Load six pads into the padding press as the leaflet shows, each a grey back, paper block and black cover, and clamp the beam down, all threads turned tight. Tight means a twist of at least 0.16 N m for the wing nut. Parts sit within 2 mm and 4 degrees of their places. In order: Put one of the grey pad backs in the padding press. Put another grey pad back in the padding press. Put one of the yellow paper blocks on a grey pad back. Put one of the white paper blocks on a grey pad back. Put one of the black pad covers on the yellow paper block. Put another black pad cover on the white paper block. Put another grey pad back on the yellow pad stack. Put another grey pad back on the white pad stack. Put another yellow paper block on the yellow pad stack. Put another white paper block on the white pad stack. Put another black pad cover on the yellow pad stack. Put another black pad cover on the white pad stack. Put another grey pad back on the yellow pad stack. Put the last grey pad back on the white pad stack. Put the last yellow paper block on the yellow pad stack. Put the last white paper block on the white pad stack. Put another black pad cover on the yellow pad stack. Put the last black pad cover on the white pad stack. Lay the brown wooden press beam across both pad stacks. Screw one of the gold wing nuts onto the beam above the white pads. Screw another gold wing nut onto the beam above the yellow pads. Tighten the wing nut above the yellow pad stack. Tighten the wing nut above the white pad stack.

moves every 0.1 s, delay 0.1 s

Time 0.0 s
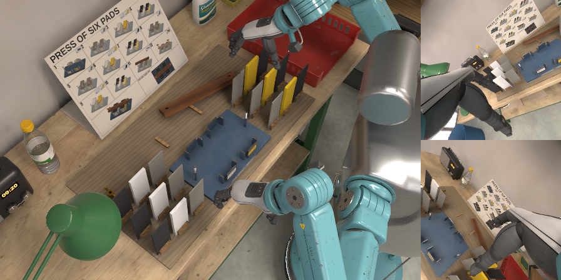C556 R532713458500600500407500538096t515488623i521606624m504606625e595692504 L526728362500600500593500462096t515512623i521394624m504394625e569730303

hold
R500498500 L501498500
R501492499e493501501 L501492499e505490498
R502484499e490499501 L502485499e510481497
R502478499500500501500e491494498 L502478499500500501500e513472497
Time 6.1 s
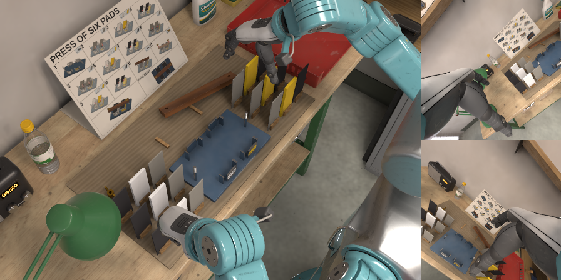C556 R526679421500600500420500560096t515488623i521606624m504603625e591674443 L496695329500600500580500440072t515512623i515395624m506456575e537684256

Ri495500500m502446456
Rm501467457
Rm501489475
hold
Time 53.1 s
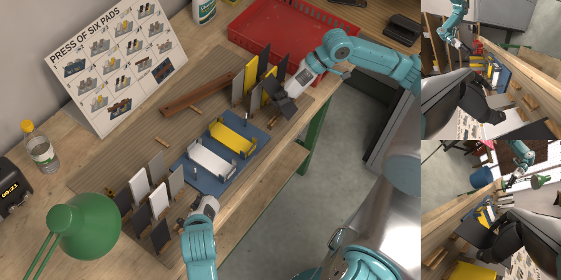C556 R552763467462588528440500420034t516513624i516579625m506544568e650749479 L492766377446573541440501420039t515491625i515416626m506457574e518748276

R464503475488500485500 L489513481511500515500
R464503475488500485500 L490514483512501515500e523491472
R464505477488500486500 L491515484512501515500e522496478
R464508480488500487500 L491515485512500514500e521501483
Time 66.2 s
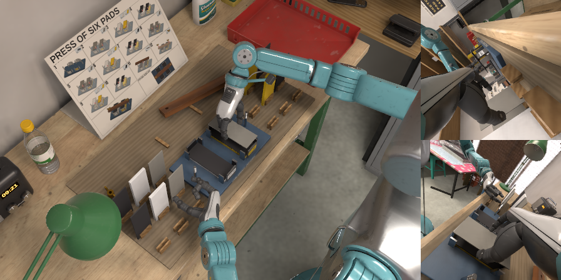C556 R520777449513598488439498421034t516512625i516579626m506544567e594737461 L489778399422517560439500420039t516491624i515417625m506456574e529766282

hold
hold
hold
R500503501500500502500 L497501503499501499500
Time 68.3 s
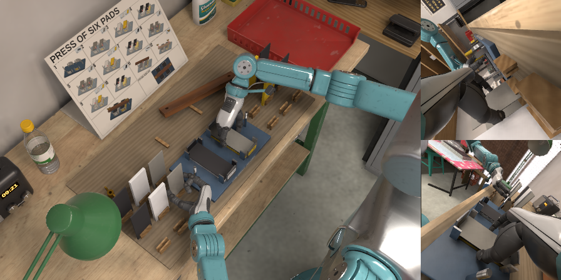C556 R519788449510599488439496421036t516511625i515580626m506544567e595742459 L483779404423519560438500421035t515489624i515421626m506456574e523763287

Rt500499500i500503500m500500502 Li500504500m500500497
Rm500500504 Lt500494500m500500497
Rt500501500m500500505 Lm500500497
Rm500500504 Li501505499m500500497
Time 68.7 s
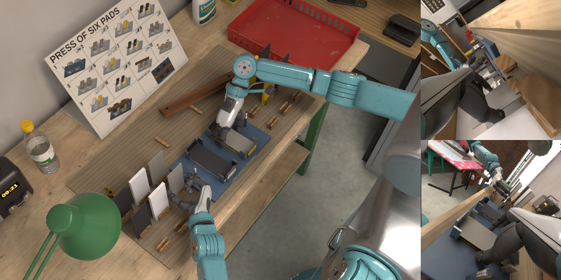C556 R519788449510599488439496421039t516509625i515584626m506543569e595742459 L483779403423519560438500421034t515487624i515421626m507456570e523763287

Rm500500503
hold
hold
R500491500 L500493500
R500481500 L500485500
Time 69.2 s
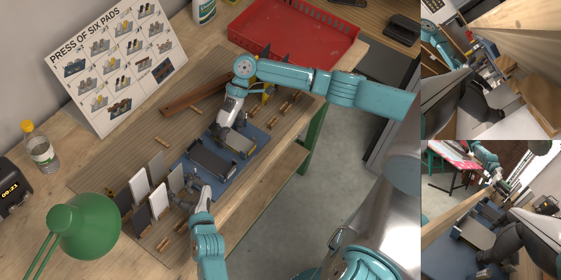C556 R519788449510599488439496421039t516510625i515584626m506543574e595742459 L483779403423519560439500421034t515487624i515421625m507456567e523763287

R503466501502500501500 L501477500498500498500
R507456503504500503500 L502473501496500495500
R516457508509499507500 L503477503493500492500
R523465511512499510500 L505485506490500488500
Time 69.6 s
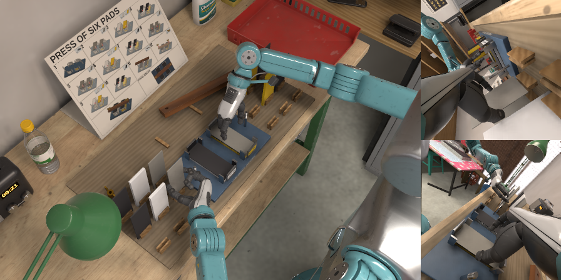C556 R520775450507599491439497421039t516510625i515584626m506543574e597739463 L484770404423523560439500421034t515487624i516421625m507456567e520759286

R526479514513500513500e541503525 L506489506489500486500e485487515
R525490516512500514500 L506490506488500486500
R525497517512499514500 L507490506488500486500
R525499518512499514500 L506490506488499486500
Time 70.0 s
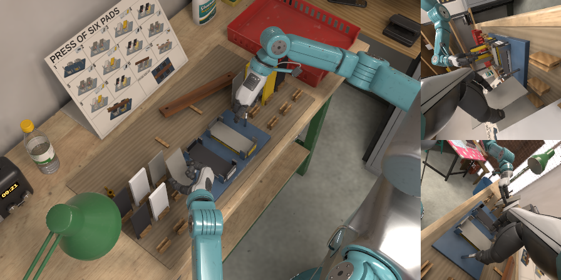C556 R529765457489599509439500421039t516510625i515584626m506543574e613740474 L486766406430546555439500421033t515487624i516421625m507456567e513753292

R524500518512500515500 L506490506488499486500
R524500518512500515500 L506491507488500486500
R524500518512500515500 L507493508488500486500
R523501518511500514500 L507495509488500486500
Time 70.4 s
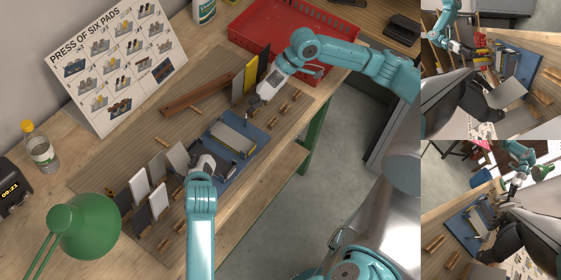C556 R539764465467591525439500420039t516510625i515584626m506543574e633744479 L489762408442568544439500420033t515487624i516421625m507456567e507748301

R521504517511500514500 L508497511488500486500
R518507515512500514500 L508499512488500485500
R515510513513500515500 L509501513489499486500
R513512512512500515500 L509502513489499486500
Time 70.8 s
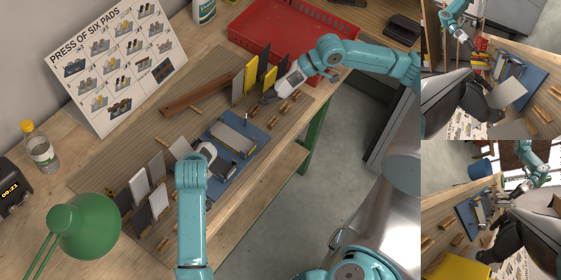C556 R547765473449576539439500421039t516510625i515584626m506543574e652746480 L493762412459585531439500421033t515487624i516421625m507456567e504744314

R511514511512500515500 L510502513488500486500
R509515510512500515500 L509503514488500486500
R508515510513500515500 L509503514489500486500
R508516510513500515500 L509504514489500486500
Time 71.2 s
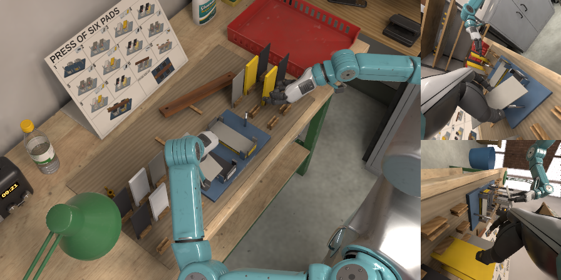C556 R551770479433555551439500421039t516510625i515584626m506543574e667747476 L497763417478596516440500420033t515487624i516421625m507456567e504741327

R508516510512500515500 L509508515488500486500
R508516510512500514500 L508514517489500486500
R507514509511500512500 L507522518490500487500t502495500i500505500
R505511506508500510500 L506528518491499488500
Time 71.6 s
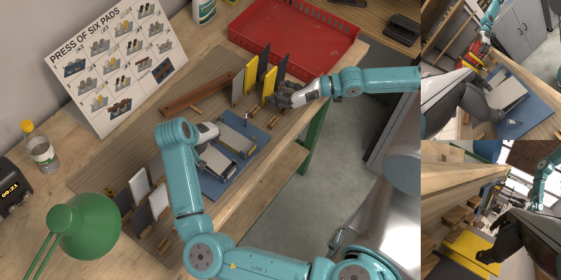C556 R553775484424529558439500420039t516510625i515584626m506543574e675748473 L502767423500600501440501420033t515487624i516421625m507456567e507737341

R503506504504500506500 L504525514494499491500
L502517509497500494500
L500509504
L500503501499500500500t499495499
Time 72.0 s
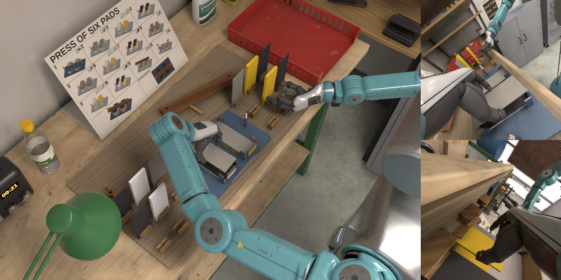C556 R555778486422518560440500420039t516510625i515584626m506543574e676749472 L504777429515599492440503420034t517487625i515421625m507456567e513736354

hold
hold
hold
R496501502500499500500 L500504500501500501500
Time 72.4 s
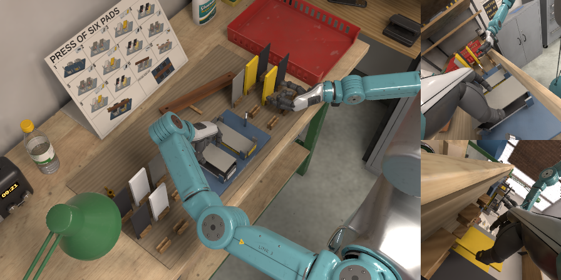C556 R555778486422518560439500420039t516510625i515584626m506543574e676749472 L504777429515598491440502420033t516487624i515421625m507456567e513736355

R493503506500498499500 L500507500502501502500
R492503509499498499500 L499511500502501502500
R492502510 L499513500
R492501508 L500514500
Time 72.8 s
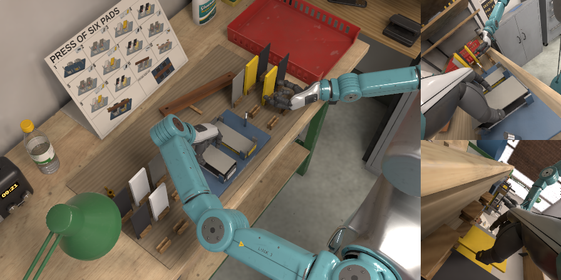C556 R552779488421519558441500419039t516510625i515584626m506543574e672745475 L504780429513599493439502421033t516487624i515421625m507456567e513738354

R493500506 L500515501
R496500503 L500514500
L500510500
R500500500 L500506500
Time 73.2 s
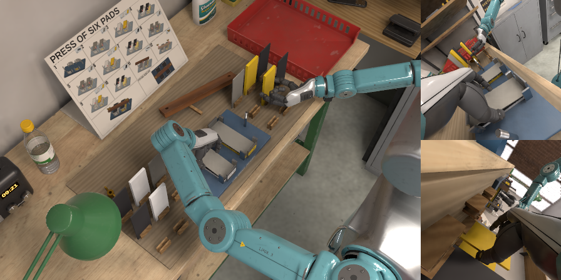C556 R549779490420519558441499419039t516510625i515584626m506543574e669744477 L504786429513599493439502421033t516487624i515420625m507456567e514740354

Rt499500500
hold
Rt500502500i500498500 Lt500496500i500504500
Rt500504500i500496500 Lt500499500i500501500
Lt500501500i500499500
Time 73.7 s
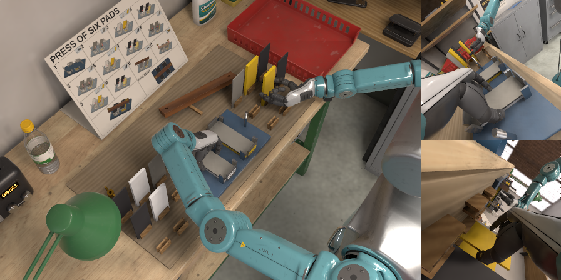C556 R549779490420519558441500419038t515510625i515584626m506543574e669744477 L504788429513599493439502421033t516487624i515420626m507456567e515741354

Rt500504500i500496500 Lt500501500i500499500
Rt500499500i500495500 Lt500502500i500498500
Rt500501500i500498500 L500500500t500503500i500497500
Rt500504499i500497499m500500497
